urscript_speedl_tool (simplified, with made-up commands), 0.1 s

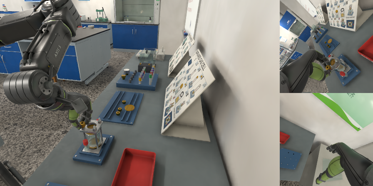R -298 45 39, 0 100 0, 90 0 -44, 96, tips 15 -12 123, 21 106 124, 4 106 125, -13 107 122, -28 104 102. L -182 333 407, -7 99 12, -35 9 -93, 10, tips 15 -34 124, 24 -59 125, 6 -58 125, -10 -43 56, -22 -41 51. Base. Camera 467, 1 48 88, 100 -1 0

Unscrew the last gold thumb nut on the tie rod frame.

right: speedl(in_tool([0.000, 0.000, 0.000, 0.00, 0.00, 0.00]), a=5)
right: rq_move(0)
right: set_thumb([0.000, 0.000, 0.000])
right: set_index([0.000, 0.000, 0.000])
right: set_middle([0.000, 0.000, 0.000])
right: set_ring([0.000, 0.000, 0.000])
right: set_little([0.000, 0.000, 0.000])
left: speedl(in_tool([0.006, -0.001, -0.001, -0.13, -0.12, -1.28]), a=5)
left: rq_move(255)
left: set_thumb([0.000, 0.000, 0.000])
left: set_index([0.000, 0.000, 0.000])
left: set_middle([0.000, 0.000, 0.000])
left: set_ring([0.000, 0.000, 0.000])
left: set_little([0.000, 0.000, 0.000])
set_base([0.000, 0.000, 0.00])
